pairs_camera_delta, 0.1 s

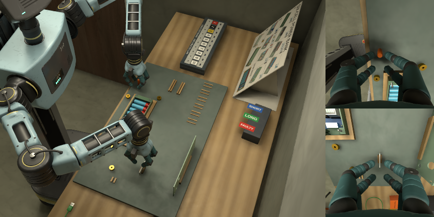R -76 177 1236, 0 59 81, 92 31 -23, 18, tips 19 -17 131, 19 17 131, -19 17 131, -19 -17 131. L -114 -115 1528, 0 60 80, 92 32 -24, 19, tips 19 18 131, 19 -18 131, -19 -18 131, -19 19 131. Base. Camera 1199, 0 -60 -80

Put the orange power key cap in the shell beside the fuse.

R: position x=+0 y=+0 z=+0 grip=-1 thumb thumb_x=+0 thumb_y=+0 thumb_z=+0 index index_x=+0 index_y=+0 index_z=+0 middle middle_x=+0 middle_y=+0 middle_z=+0 ring ring_x=+0 ring_y=+0 ring_z=+0 | L: position x=+0 y=+0 z=+0 grip=-6 thumb thumb_x=+0 thumb_y=-4 thumb_z=+0 index index_x=+0 index_y=+5 index_z=+0 middle middle_x=+0 middle_y=+4 middle_z=+0 ring ring_x=+0 ring_y=-6 ring_z=+0
